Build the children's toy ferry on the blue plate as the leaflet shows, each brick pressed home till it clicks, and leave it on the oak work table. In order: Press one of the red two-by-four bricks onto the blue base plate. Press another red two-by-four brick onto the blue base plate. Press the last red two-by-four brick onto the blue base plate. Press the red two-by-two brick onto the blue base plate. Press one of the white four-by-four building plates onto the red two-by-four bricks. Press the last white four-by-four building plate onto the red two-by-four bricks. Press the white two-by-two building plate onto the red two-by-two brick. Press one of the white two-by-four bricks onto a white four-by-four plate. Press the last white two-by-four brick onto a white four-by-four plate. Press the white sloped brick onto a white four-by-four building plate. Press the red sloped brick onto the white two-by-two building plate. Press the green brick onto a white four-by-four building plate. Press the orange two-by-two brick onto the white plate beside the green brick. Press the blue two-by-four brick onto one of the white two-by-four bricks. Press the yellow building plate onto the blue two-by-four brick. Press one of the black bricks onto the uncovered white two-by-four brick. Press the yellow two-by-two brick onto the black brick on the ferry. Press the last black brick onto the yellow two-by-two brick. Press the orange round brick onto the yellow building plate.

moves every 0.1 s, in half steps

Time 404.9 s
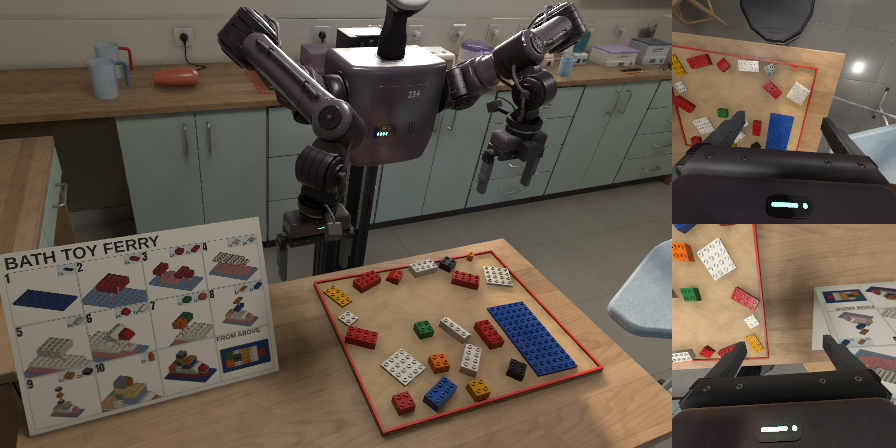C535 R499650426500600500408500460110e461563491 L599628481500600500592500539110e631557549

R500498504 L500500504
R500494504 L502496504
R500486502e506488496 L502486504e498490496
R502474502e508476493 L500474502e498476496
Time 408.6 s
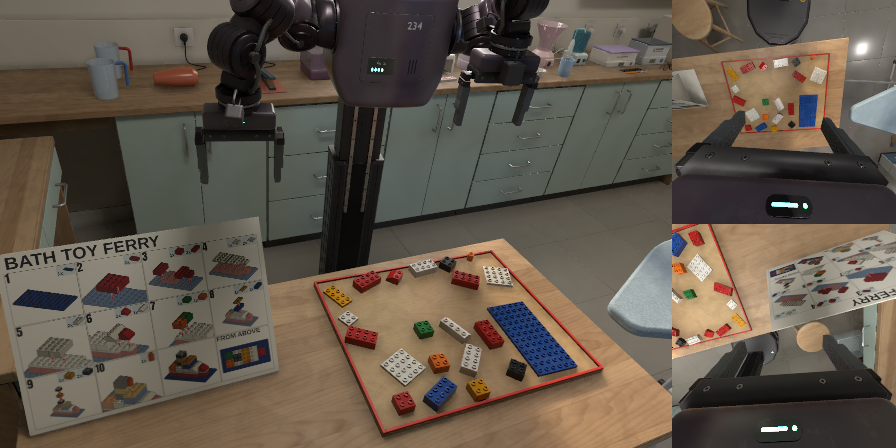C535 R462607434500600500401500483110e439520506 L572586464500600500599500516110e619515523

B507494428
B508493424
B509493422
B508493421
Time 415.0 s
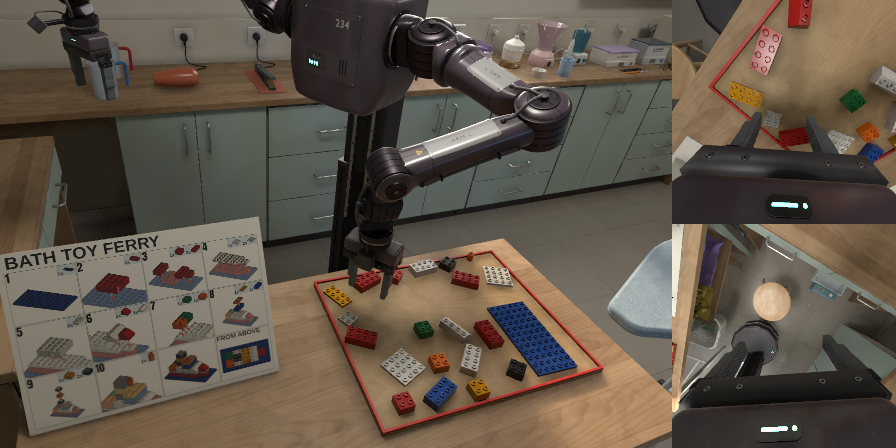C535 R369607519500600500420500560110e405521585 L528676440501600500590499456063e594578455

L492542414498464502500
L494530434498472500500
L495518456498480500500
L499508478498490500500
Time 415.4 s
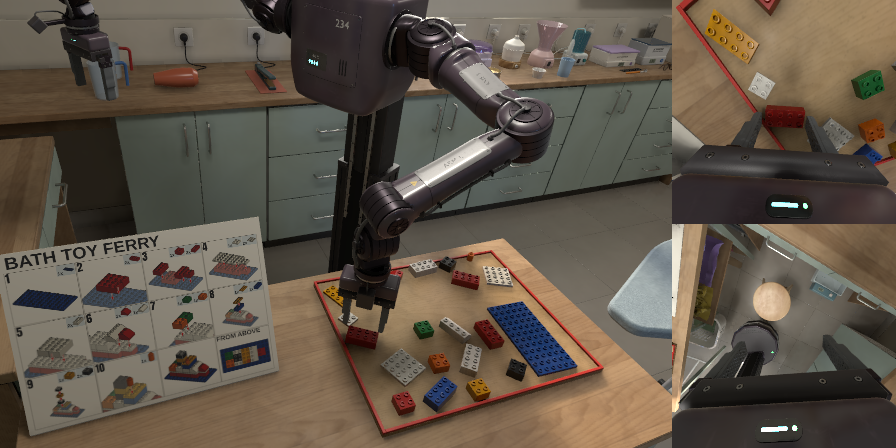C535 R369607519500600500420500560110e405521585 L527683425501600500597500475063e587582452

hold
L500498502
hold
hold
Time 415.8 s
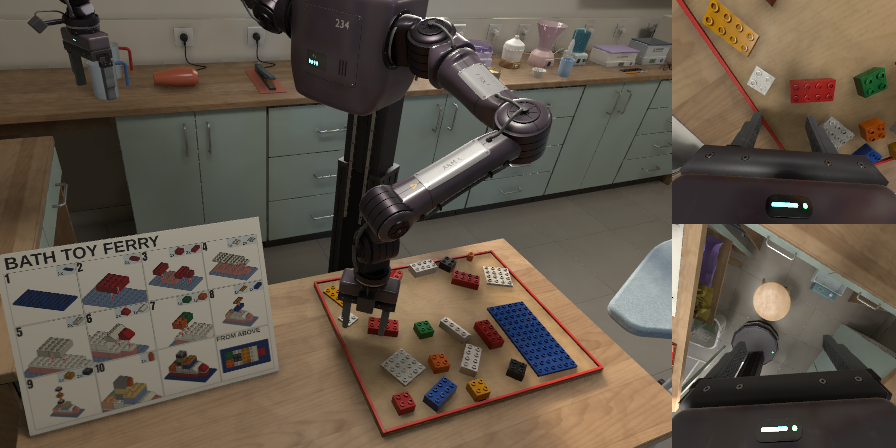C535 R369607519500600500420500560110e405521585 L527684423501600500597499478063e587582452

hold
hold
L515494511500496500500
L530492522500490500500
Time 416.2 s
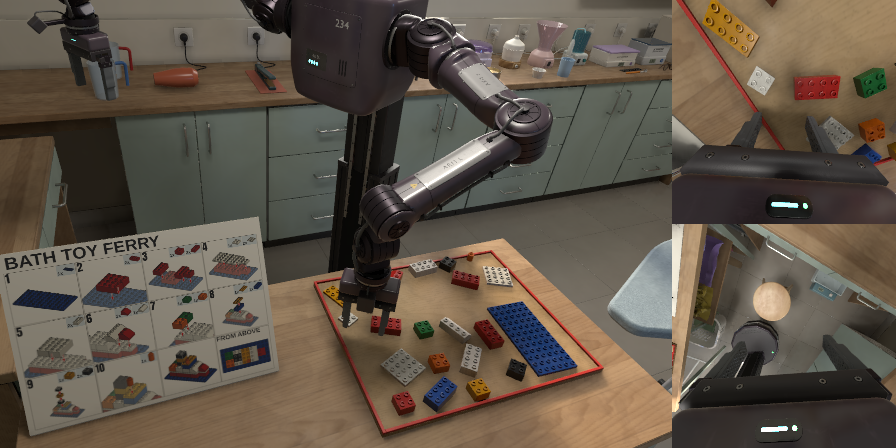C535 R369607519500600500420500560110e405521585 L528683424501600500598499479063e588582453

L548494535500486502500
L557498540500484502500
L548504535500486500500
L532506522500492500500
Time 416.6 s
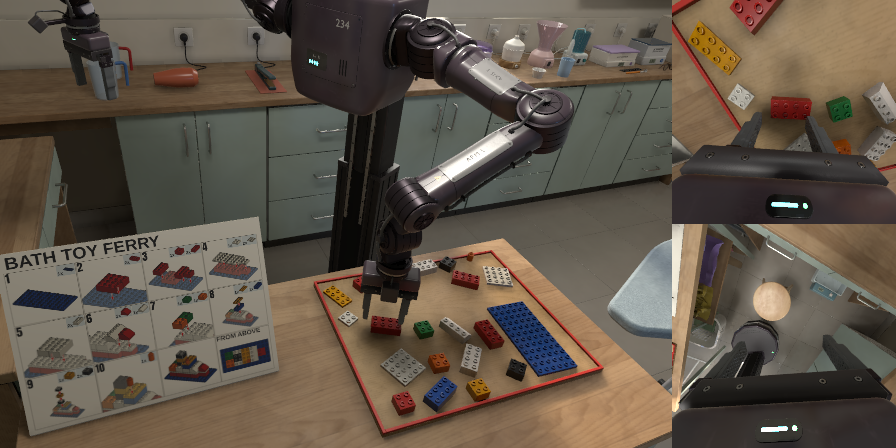C535 R369607519500600500420500560110e405521585 L537683431500600500599500489063e598579458

L515504511500496500500
hold
hold
hold
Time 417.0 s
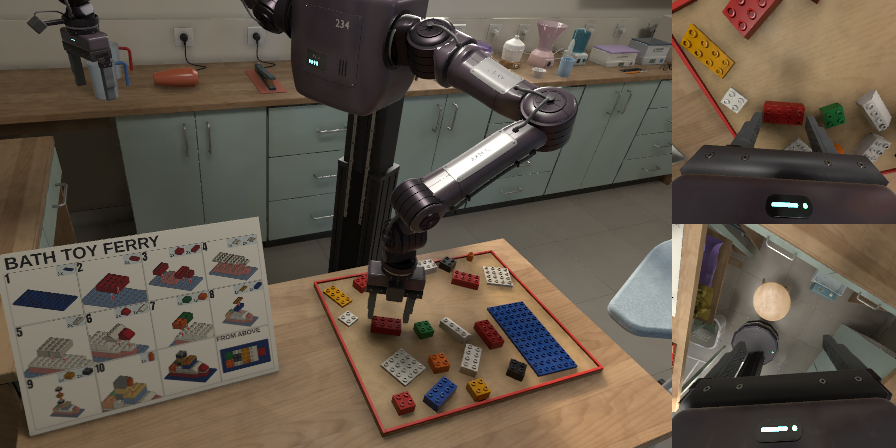C535 R369607519500600500420500560110e405521584 L540684432500600500600500491063e599578459

L500508504
L500516502
L500516502
L500510500500498500500
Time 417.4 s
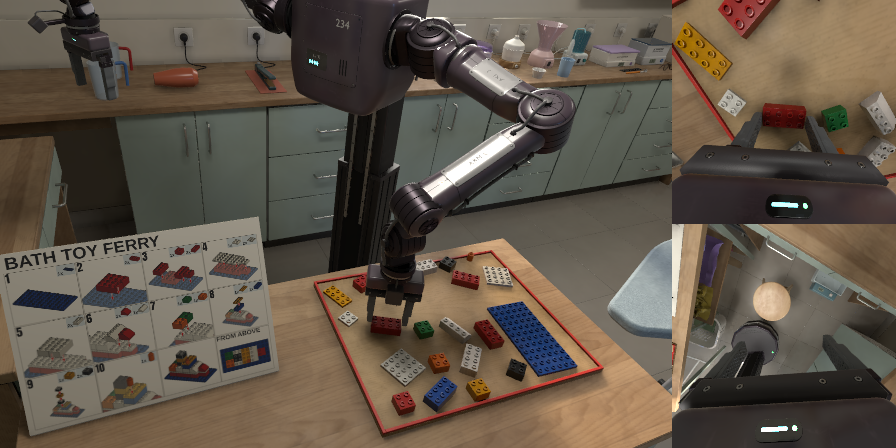C535 R369607519500600500420500560110e405521585 L540687433500600500600500491063e598580459

L500504502
hold
hold
L502498502500500500488
hold
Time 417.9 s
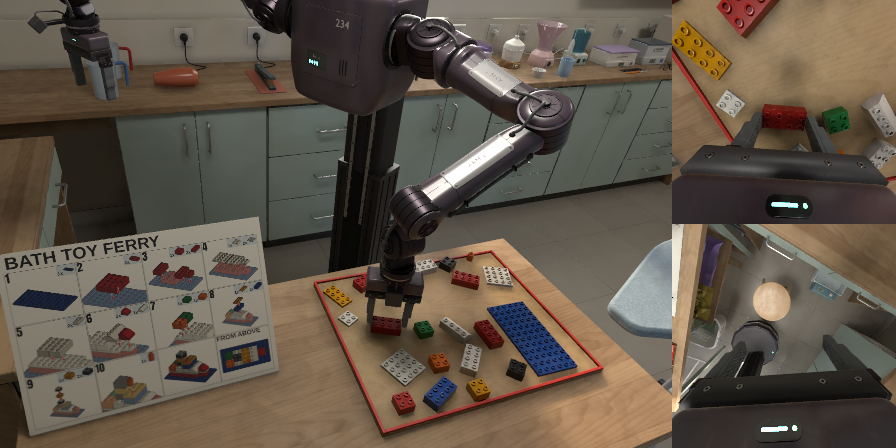C535 R369607519500600500420500560110e405521585 L540687433500600500600500492063e598580459

hold
hold
hold
hold
hold
L500500502500500500493
L500500502500500500504
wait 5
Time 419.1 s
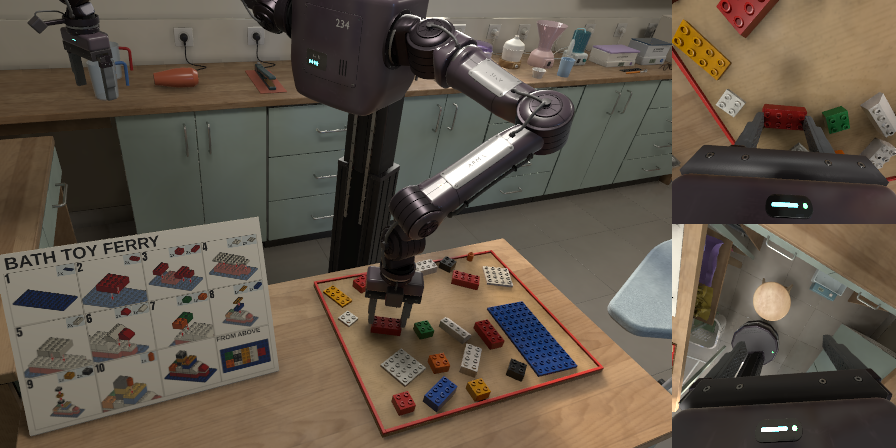C535 R369607519500600500420500560110e405521585 L540687432500600500600500492057e598580459

L500486502
L506474502500502500500
L530466500500514500500
L562466500500528500500
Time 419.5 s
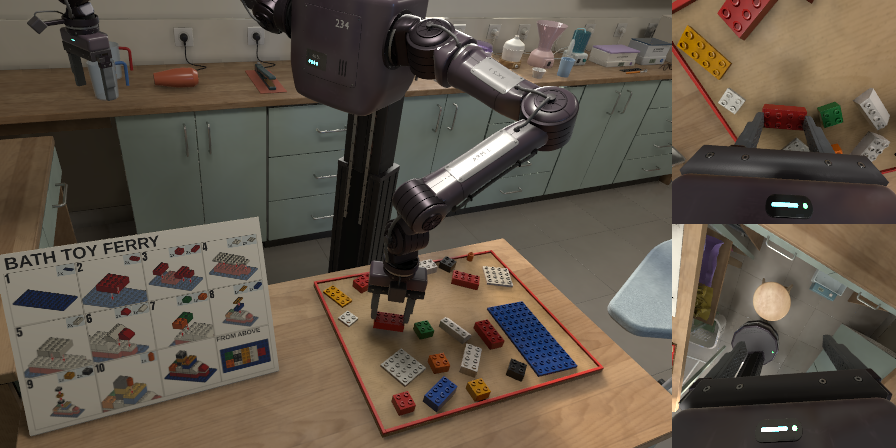C535 R369607519500600500420500560110e405521585 L542683432500600500599500488057e601577460

L592472498500540500500
L612482496500548500500
L618490496500550500500
L618494496500552500500
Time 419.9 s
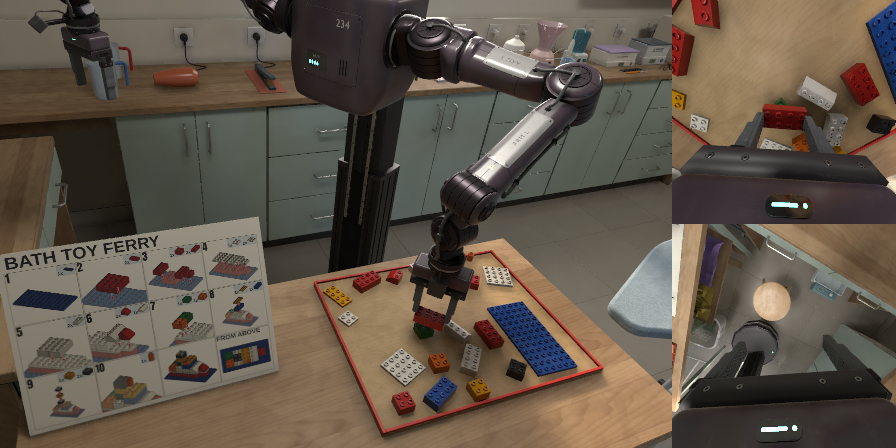C535 R369607519500600500420500560110e405521585 L565679431500600500589500455057e613569471

L618496496500552500500
L616500496500552500500e529474542
L618504496500552500500e523482537
L616506494498552500500
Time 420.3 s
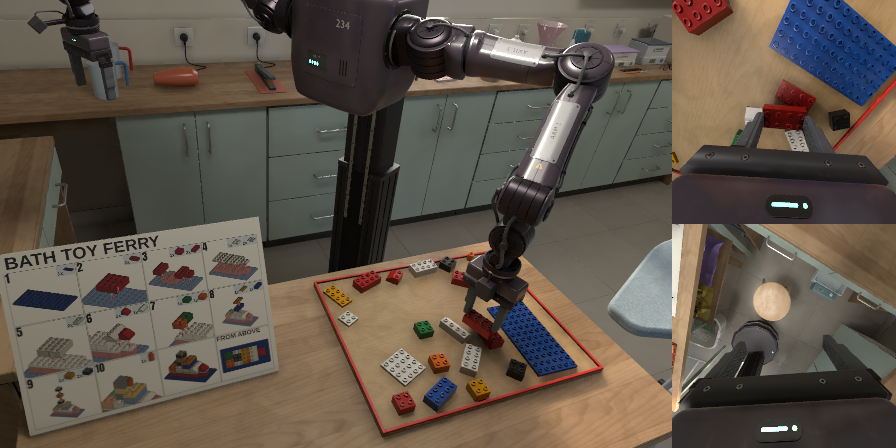C535 R369607519500600500420500560110e405521584 L591679430500600500565500424057e619563481

L612510496498550498500
L602512499500546498500
L578512499500534500500
L552510499500524500500
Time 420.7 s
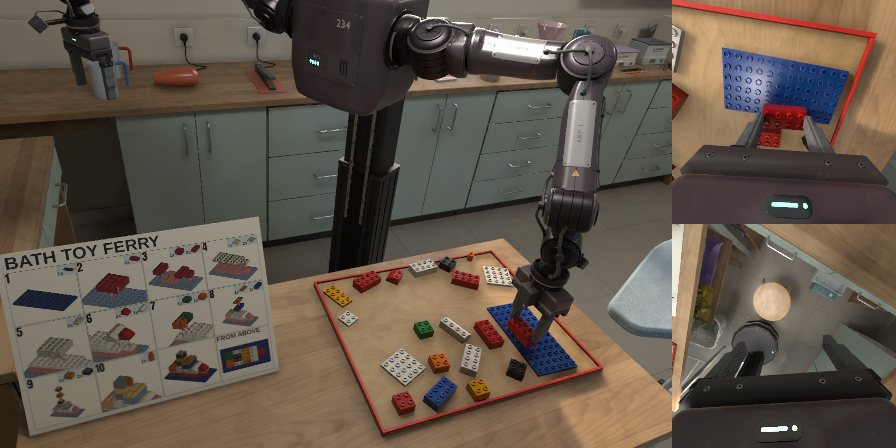C535 R369607519500600500420500560110e405521584 L613682429500600500536500407057e620561483

L524508500
L506506504
hold
hold
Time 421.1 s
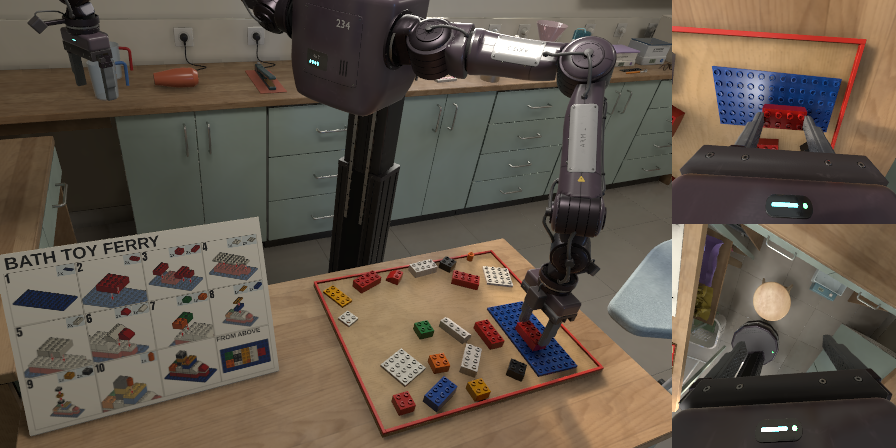C535 R369607519500600500420500560110e405521584 L617684429500600500532500405057e620561482

L498498502498502500500
hold
L500498502500500500500
hold
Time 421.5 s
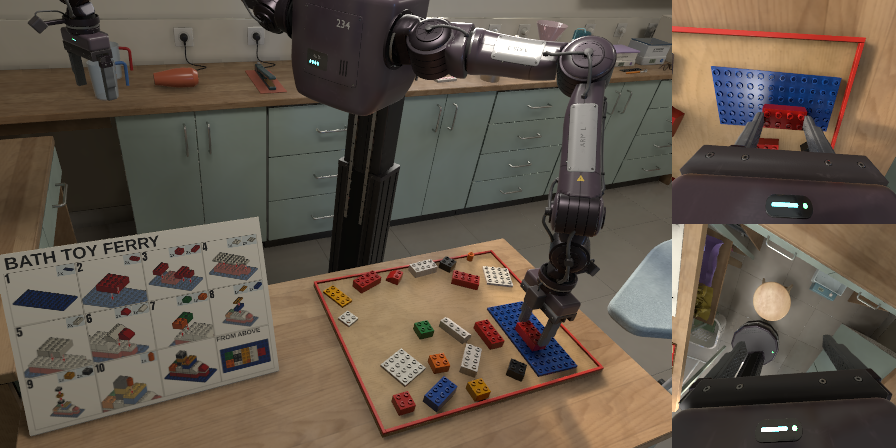C535 R369607519500600500420500560110e405521584 L616684428500600500531500405057e620561482

hold
L500500502
L500504500
L500506500
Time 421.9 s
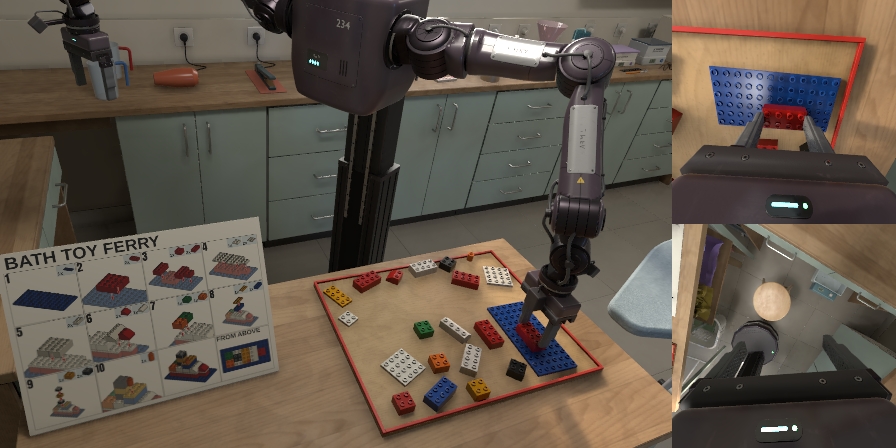C535 R369607519500600500420500560110e405521584 L617684428500600500531500405057e620561482

L500508502
L500512504
L500520504
L500528504
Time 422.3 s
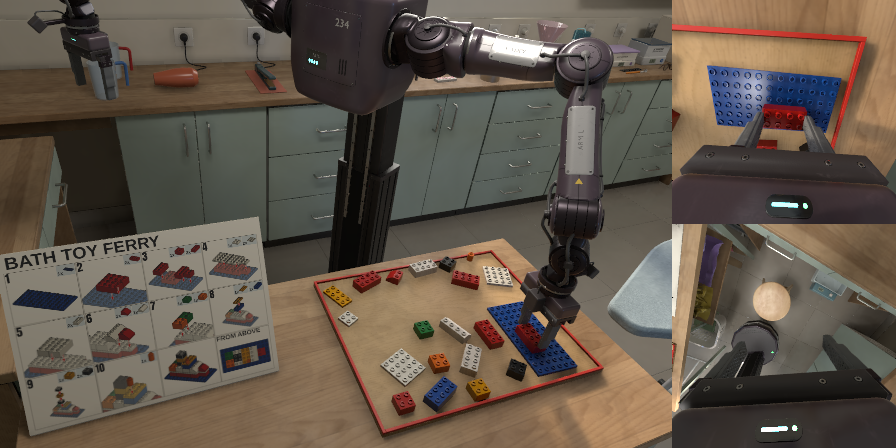C535 R369607519500600500420500560110e405521584 L617685428500600499531499405057e619562481

L500532504
L500534504
hold
hold
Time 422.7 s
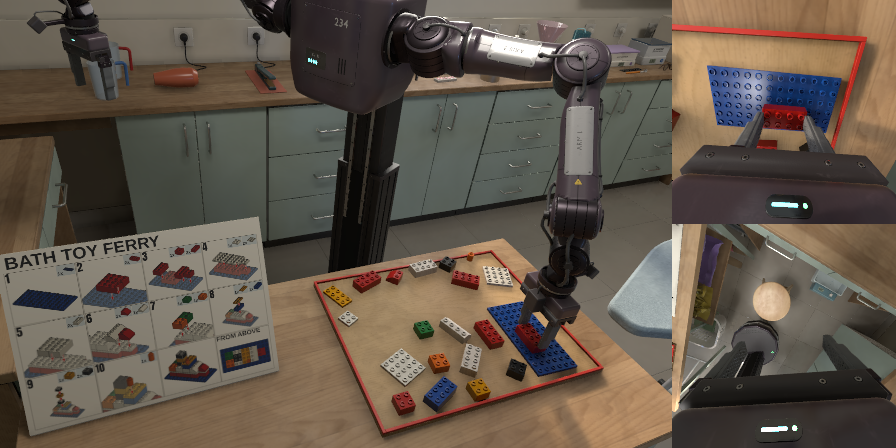C535 R368608520500600500420501560110e405521584 L617685428500600499531499405057e619562480

hold
L500516504
L500498504
L500492504
L500488504
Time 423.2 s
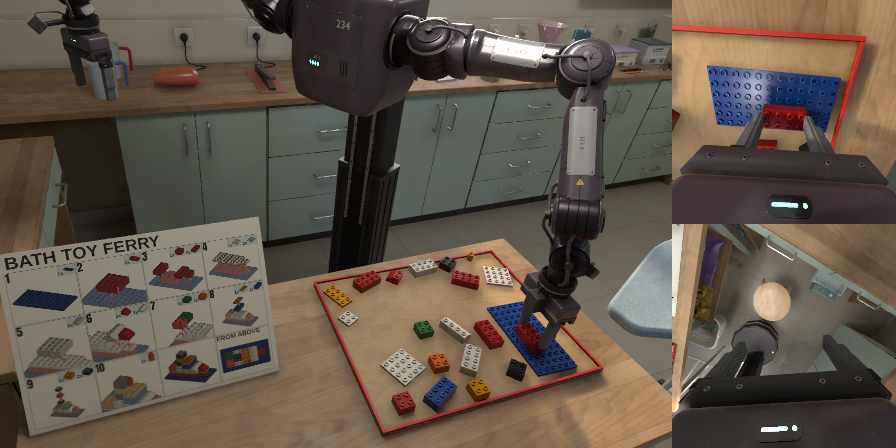C535 R369607518500600500420500560110e405521584 L617685428500600500531500405057e620562482

hold
hold
hold
hold
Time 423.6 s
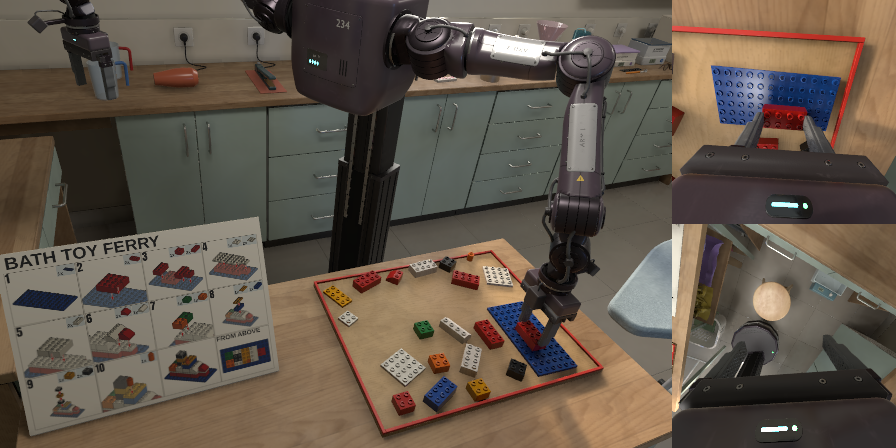C535 R369607519500600500420500560110e405521584 L616683428500600500531500405057e620561482

hold
hold
L500502504
L500504504
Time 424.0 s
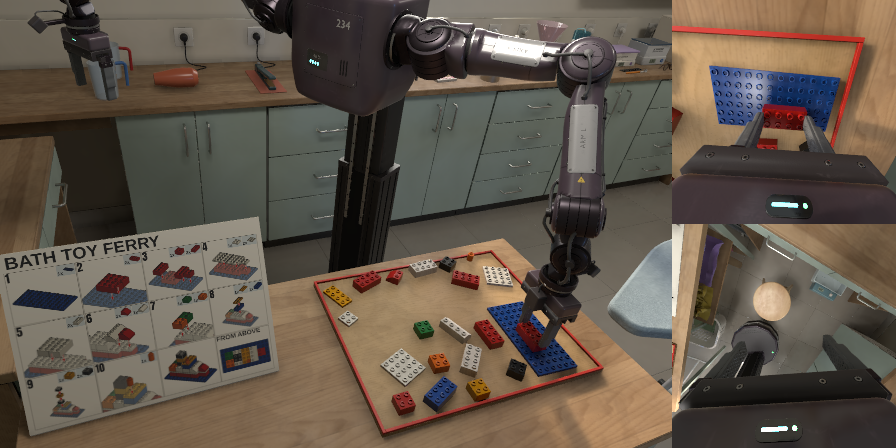C535 R369607519500600500420500560110e405521584 L617684428500600500531500405057e620561482

L500506502
L498508502
L500514502
L500522502
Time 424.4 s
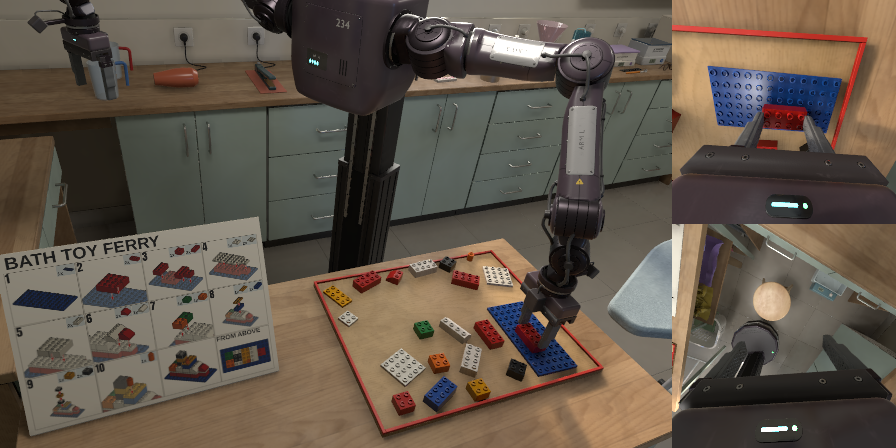C535 R369607519500600500420500560110e405521584 L617685428500600499531500405057e619562481

L500528502
L500534502
hold
hold
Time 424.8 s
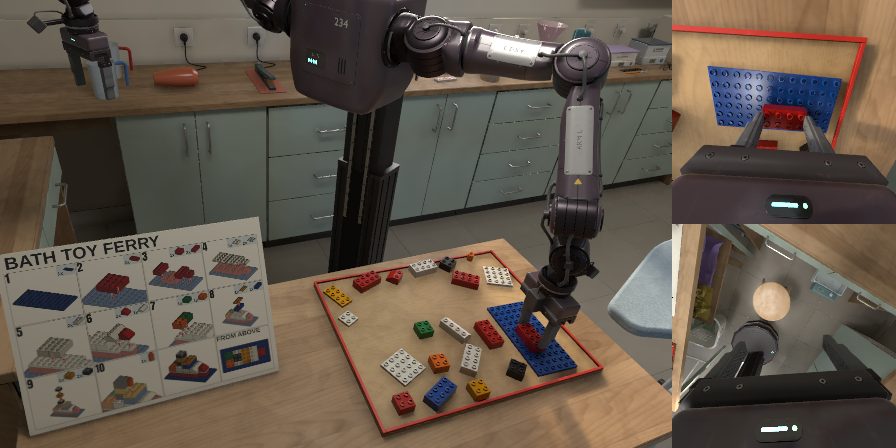C535 R368608520501600500420501560110e405521584 L617685428500600499531499405057e619562480

hold
hold
L500516502
L500500502
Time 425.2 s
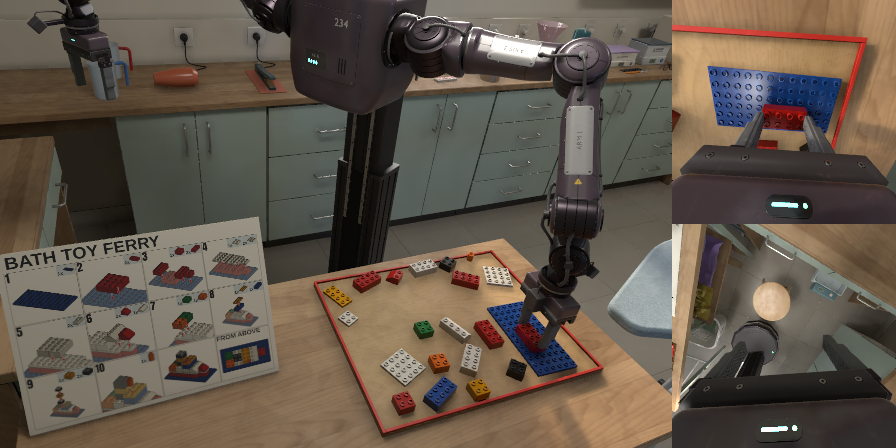C535 R369608519500600500420500560110e405521584 L617685428500600499531499405057e619562481

L498492502
L498490502
hold
L498494506
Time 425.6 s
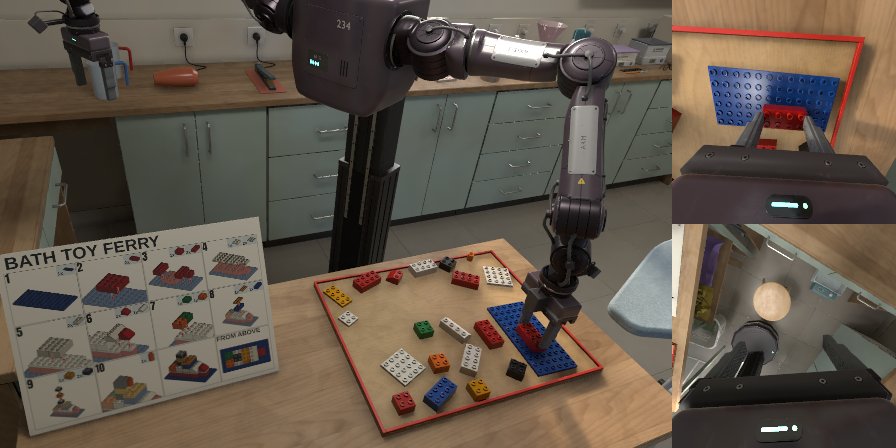C535 R369607518500600500420500560110e405521584 L617684428500600500531500405057e620561482

hold
hold
hold
hold
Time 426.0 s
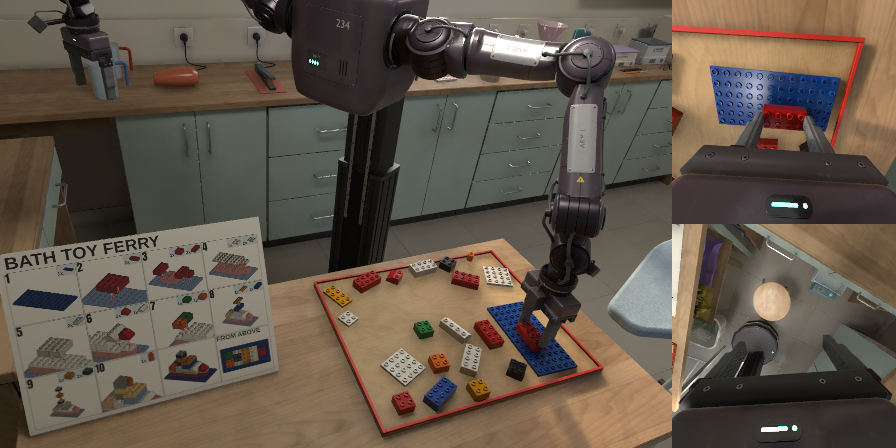C535 R369607519500600500420500560110e405521584 L617684428500600500531500405057e620561482

L500500502
L498502504
L498506504
L500510502
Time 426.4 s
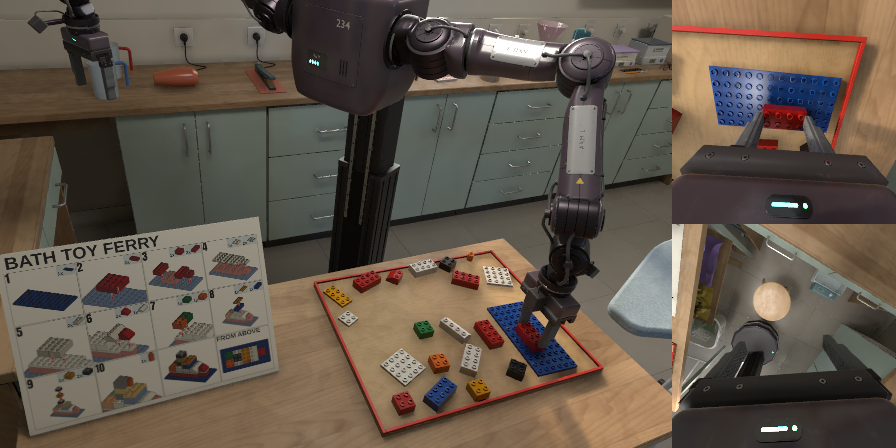C535 R369607519500600500420500560110e405521584 L616685428500600500531500405057e619561481

L500514502
L500520502500500500500
L500526502
L500530502
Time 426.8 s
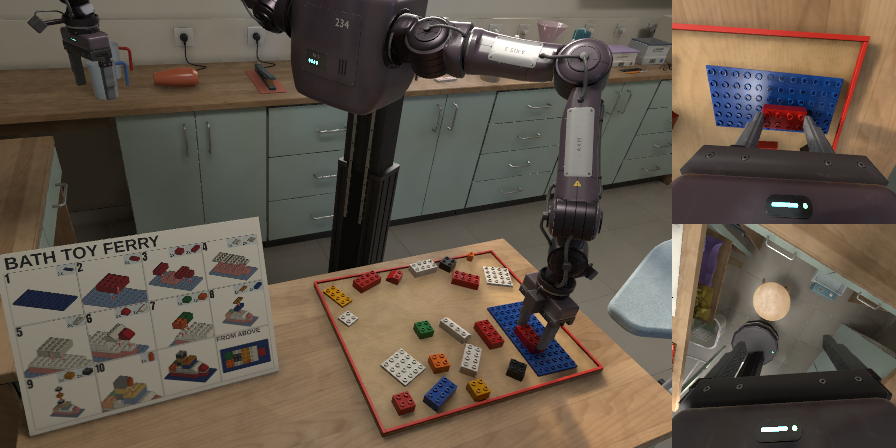C535 R369607520500600500420500560110e405521584 L616686428500600500531500405057e619562480

hold
hold
hold
L500514502500500500514
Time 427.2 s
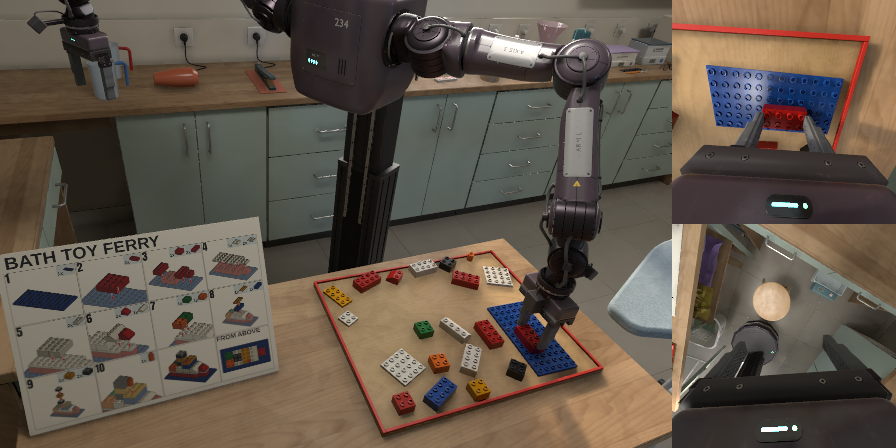C535 R368608520500600500420500560110e405521584 L616686428500600500531500405057e619563480

L500500502500500500509
L500498502
hold
hold
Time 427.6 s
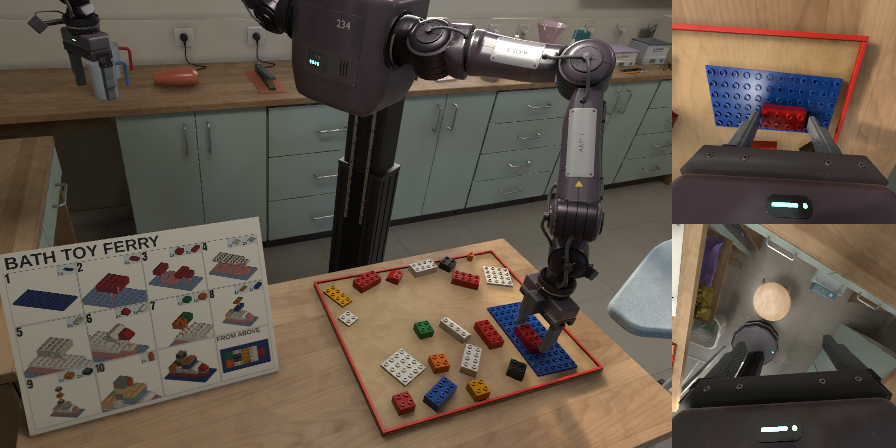C535 R369607518500600500420500560110e405521584 L617686428500600500531500405069e619562481

hold
hold
hold
hold
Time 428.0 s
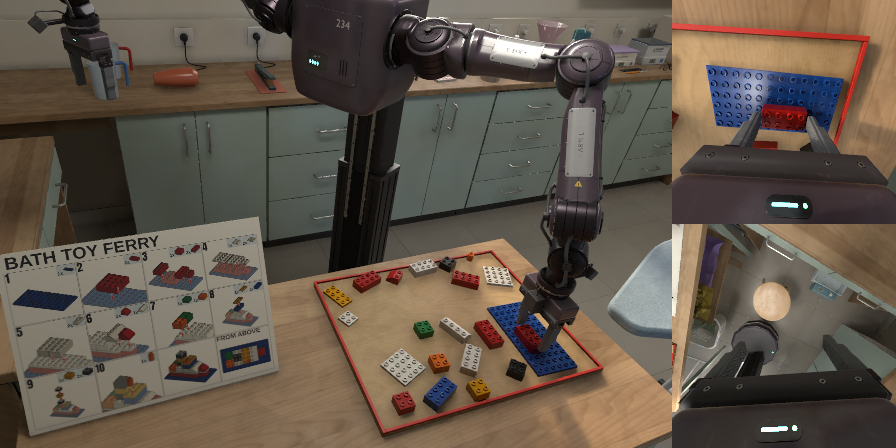C535 R369607519500600500420500560110e405521584 L616686428500600500531500405066e619562481

L500486502
L496474502
L474474506e509498515
L447482512500498500497e505504508
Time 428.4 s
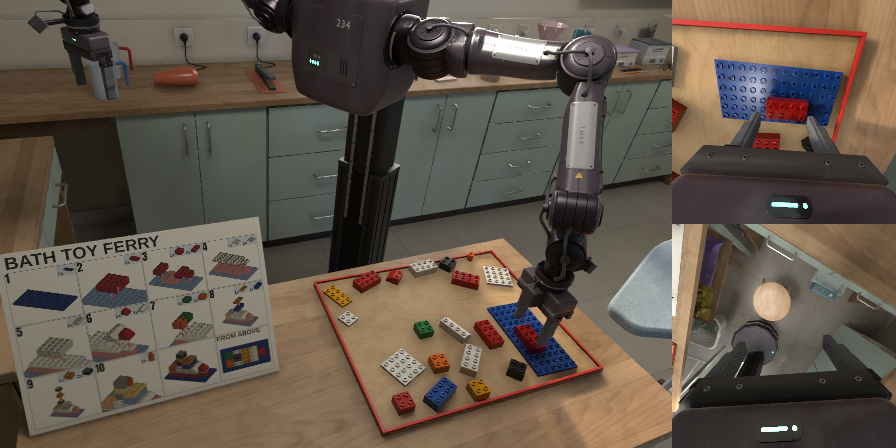C535 R369607519500600500420500560110e405521584 L613682428500600500531499405066e620561483

L425496513500496500507
L417510516502496500500
L431514511
L454510507500498500500
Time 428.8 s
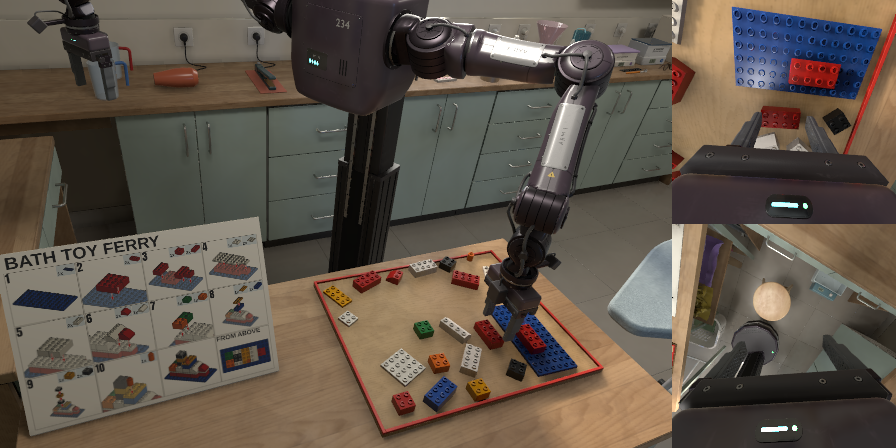C535 R369607519500600500420500560110e405521584 L597684431501600500534500406063e619562481

L480504505
hold
L500500504
hold
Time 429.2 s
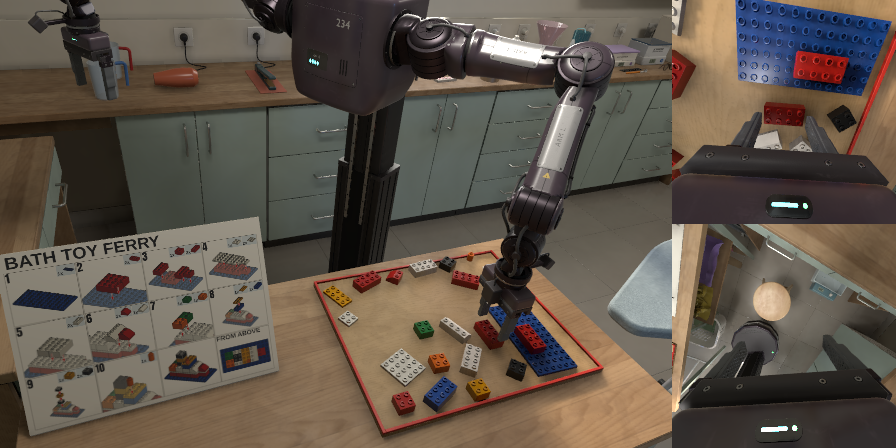C535 R369607519500600500420500560110e405521584 L596684431500600500534500406063e619563480

hold
hold
hold
L500506502
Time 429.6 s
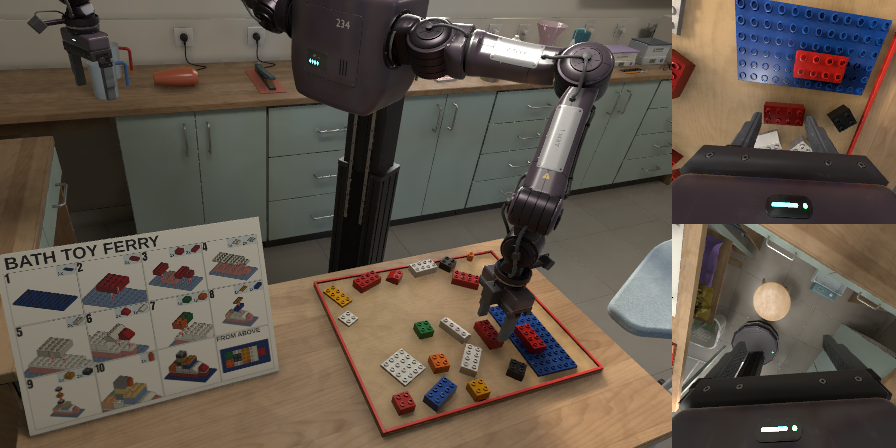C535 R369607519500600500420500560110e405521584 L595684431500600500534500406063e619563480

L500514502
L500514502
L500510504
hold
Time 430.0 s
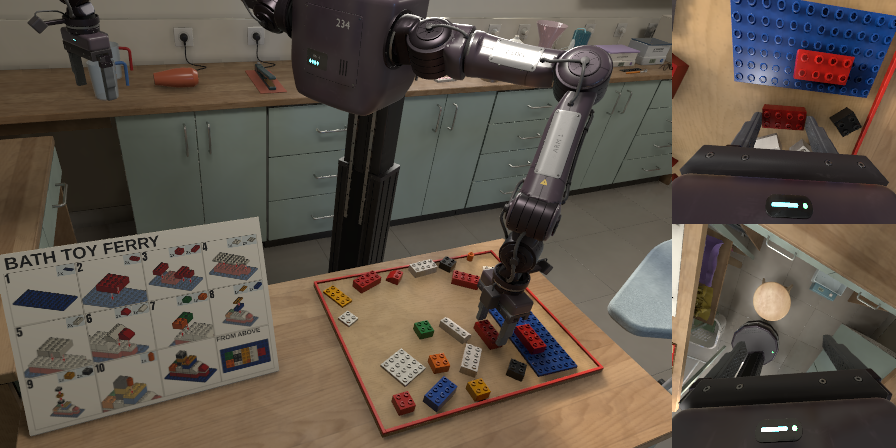C535 R369607519500600500420500560110e405521584 L595687431500600500534500406063e618564478

L500500502
L500498502498500500488
hold
hold
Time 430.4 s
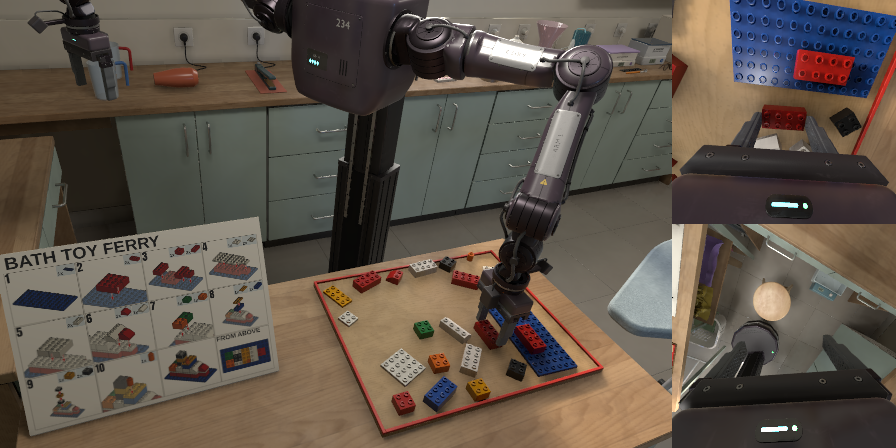C535 R369607519500600500420500560110e405521584 L596687431500600500534500406063e618564479

hold
hold
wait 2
L498498502500500500493
L498498502500500500504
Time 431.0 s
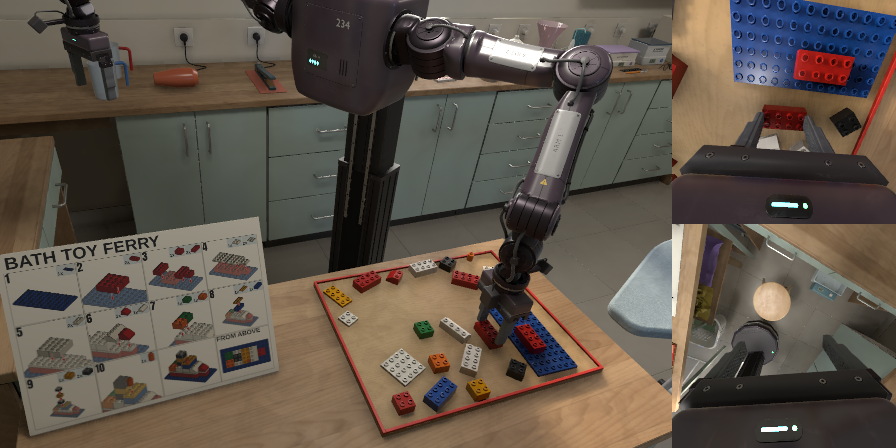C535 R369607519500600500420500560110e405521584 L595687431500600500534500406057e618564479

hold
hold
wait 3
L500486502
L504472502
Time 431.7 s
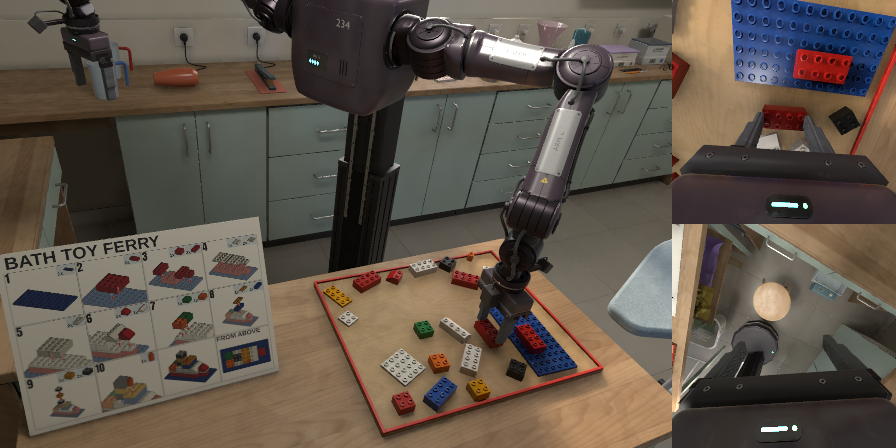C535 R369607519500600500420500560110e405521584 L595686431500600500534500406057e618564479

L520462503
L540458503
L566464504500502502500
L586474502500504500500
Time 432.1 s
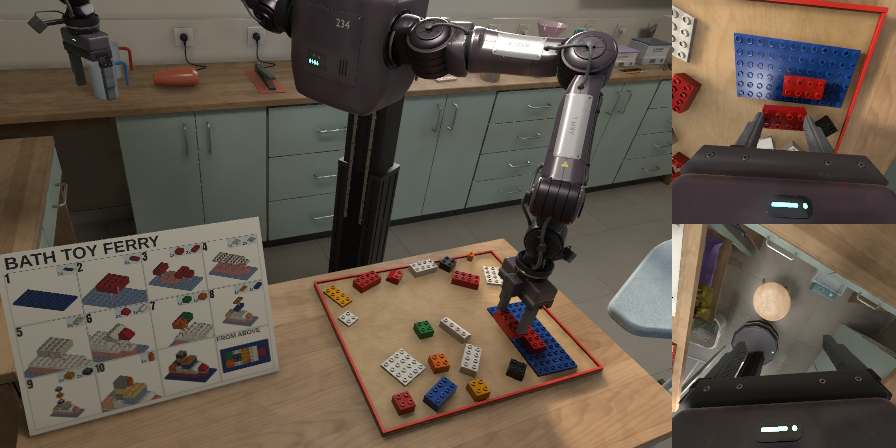C535 R369607519500600500420500560110e405521584 L607678431500600500533500406057e621559485

L592486502500504500500
L584496500500504500500e505500510
L566504502
L544506501
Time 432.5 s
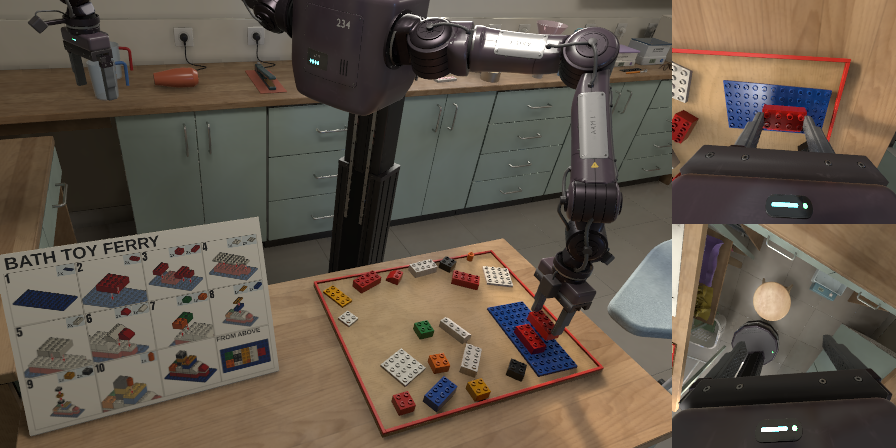C535 R369607519500600500420500560110e405521584 L622677431500600500531500405057e622558487

L522506503
L506504504
hold
L498500502
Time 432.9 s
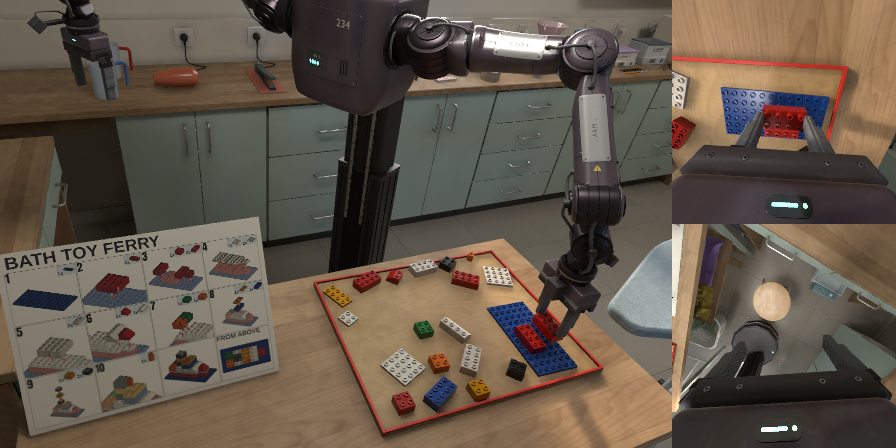C535 R369607519500600500420500560110e405521584 L625679431500600500531500405057e622558487

L500498502500502500500
L500498502
hold
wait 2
L498498504
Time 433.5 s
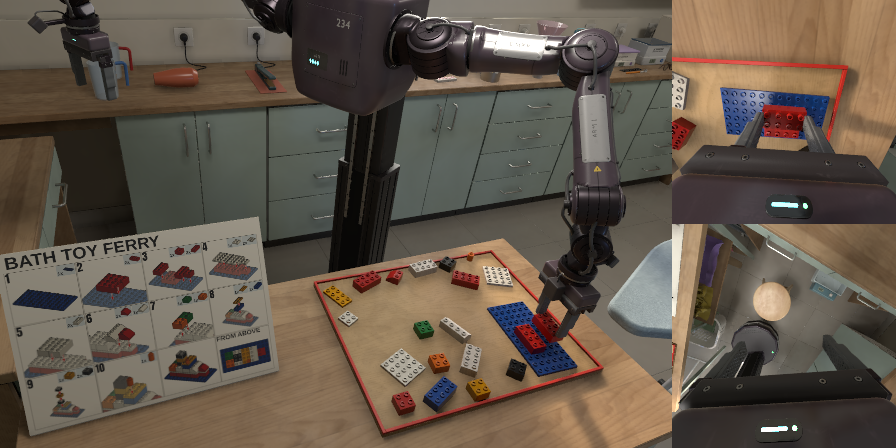C535 R369607519500600500420500560110e405521584 L625679431500600500530500405057e622558486

hold
L498496502
hold
hold
hold
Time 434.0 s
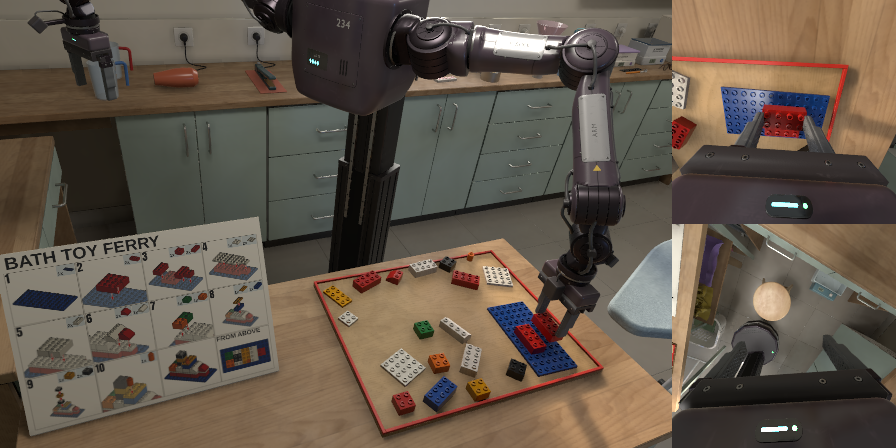C535 R369607519500600500420500560110e405521584 L625679431500600500530500405057e622558487

L500512504
L500524504
L500524502
L500518502
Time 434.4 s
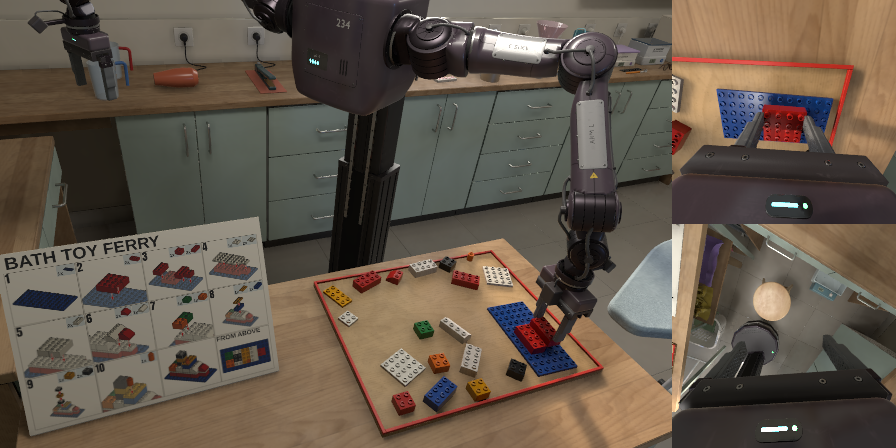C535 R369607519500600500420500560110e405521584 L625683431500600500530500405057e621560484

L496510502
L494504502
L496502502
L498506502
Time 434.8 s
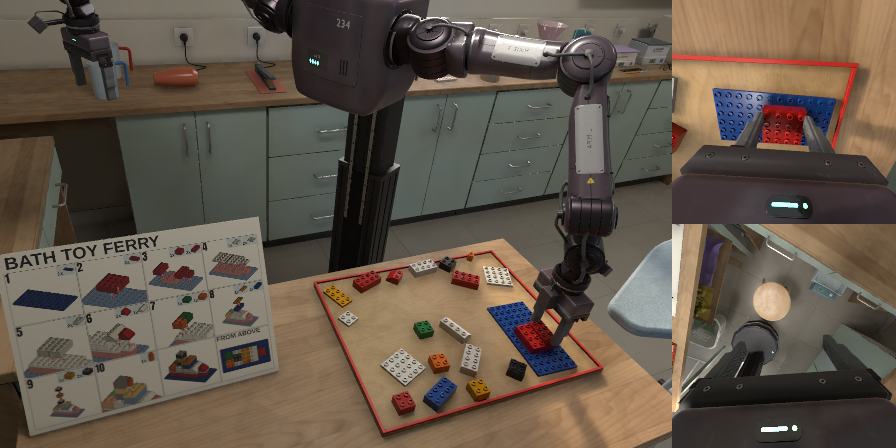C535 R369607519500600500420500560110e405521584 L624685431500600500530500405057e620561483

L500512502
L500520502
L500526502
L500530502
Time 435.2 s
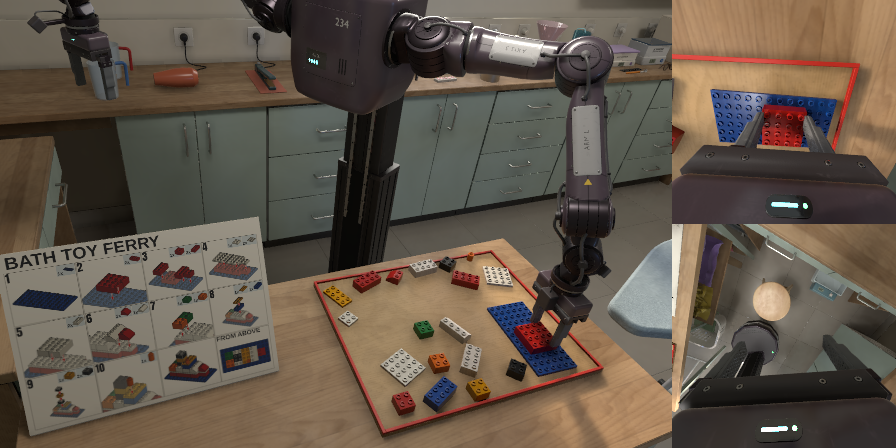C535 R369608520500600500420500560110e405521584 L624686431500600500530500405057e620562482

hold
hold
hold
L500512502500500500515
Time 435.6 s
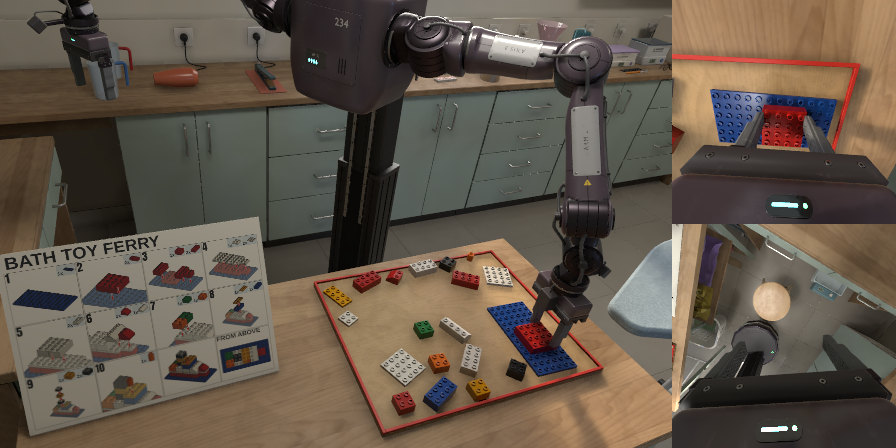C535 R369608520500600500420500560110e405521584 L624686431500600500530499405057e620562482

L500500502500500500509
L498498502
hold
L499498508
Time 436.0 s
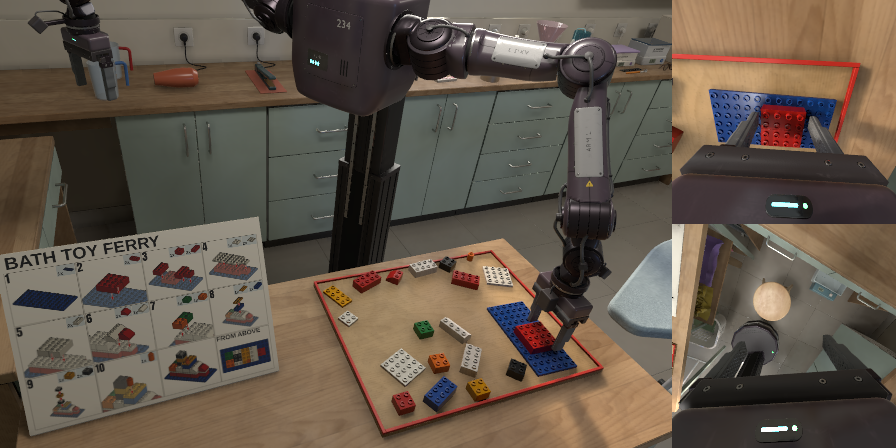C535 R370607518500600500420500560110e405521584 L624686430500600500530500405069e620561483

hold
hold
hold
hold
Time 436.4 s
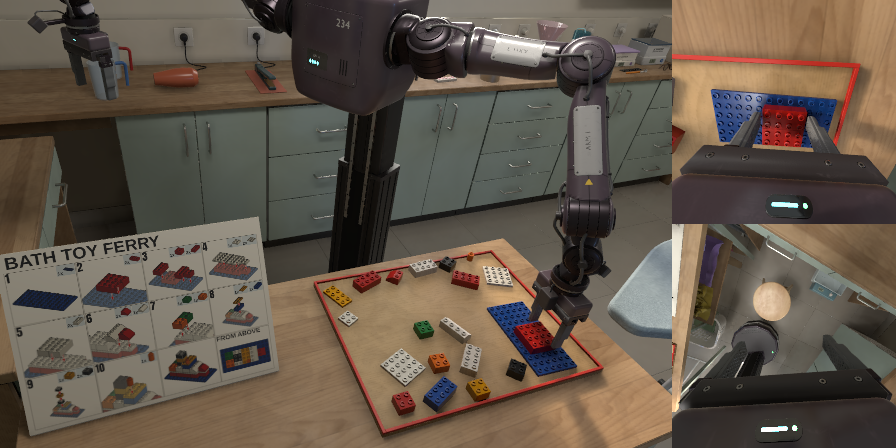C535 R369607519500600500420500560110e405521584 L624686431500600500530500405066e620561483

hold
hold
L498484502
L492472505500502500500
